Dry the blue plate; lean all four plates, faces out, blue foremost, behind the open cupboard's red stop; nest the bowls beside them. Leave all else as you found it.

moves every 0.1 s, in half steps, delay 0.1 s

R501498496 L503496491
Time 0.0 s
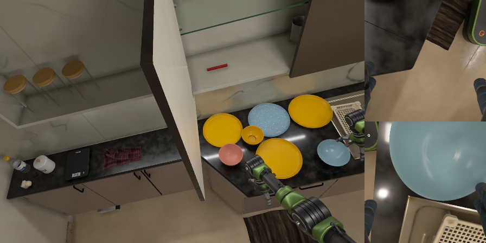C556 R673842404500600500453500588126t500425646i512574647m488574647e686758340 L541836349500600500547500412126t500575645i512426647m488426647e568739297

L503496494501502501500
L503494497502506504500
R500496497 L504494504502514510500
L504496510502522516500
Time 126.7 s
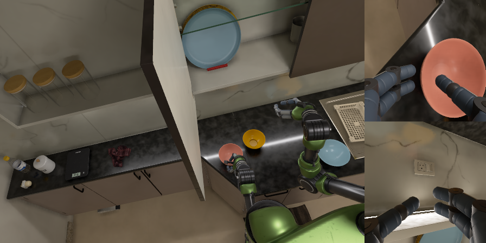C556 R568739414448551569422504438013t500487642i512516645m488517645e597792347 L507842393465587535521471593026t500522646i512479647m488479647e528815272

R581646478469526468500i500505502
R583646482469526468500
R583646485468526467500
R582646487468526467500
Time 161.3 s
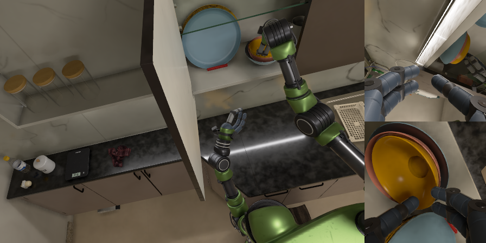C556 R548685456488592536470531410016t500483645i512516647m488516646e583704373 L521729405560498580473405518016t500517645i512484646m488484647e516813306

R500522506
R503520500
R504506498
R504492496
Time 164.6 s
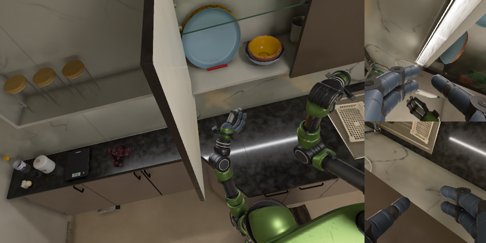C556 R617713419532578554427556462040t500471645i512528647m488527646e593764370 L521729405560498580473405518016t500517645i512484646m488484647e516813306

hold
R503498497
hold
hold
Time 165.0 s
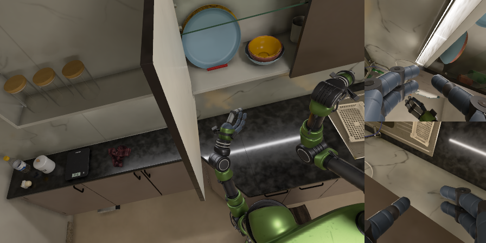C556 R619714420532578553425556463040t500471645i512528647m488527646e595765371 L521729405560498580473405518016t500517645i512484646m488484647e516813306

hold
hold
hold
hold
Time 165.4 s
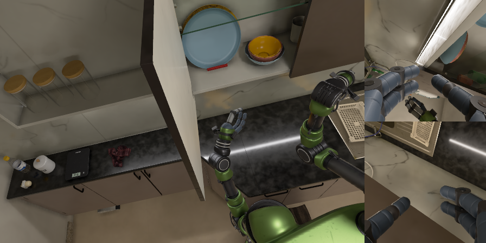C556 R620714420532578553425556463040t500471645i512528647m488527646e595765371 L521729405560498580473405518016t500517645i512484646m488484647e516813306

hold
hold
hold
hold
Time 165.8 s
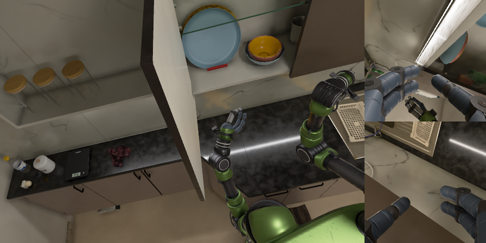C556 R620714420532578553425556463040t500471645i512528647m488527646e595765371 L521729405560498580473405518016t500517645i512484646m488484647e516813306

done
